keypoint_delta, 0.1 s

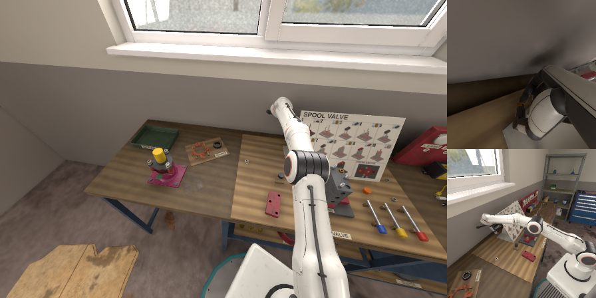R 437 654 679, 14 96 -24, 90 -2 44, 0, tips 24 50 154, 26 81 156, 9 62 91, -14 58 81, -31 59 73. Base. Camera 687, 0 73 68, 100 0 0

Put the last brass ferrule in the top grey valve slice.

R458498495500500499501500499t502511495i502489495m500502498r500501499l501500500 B500500500
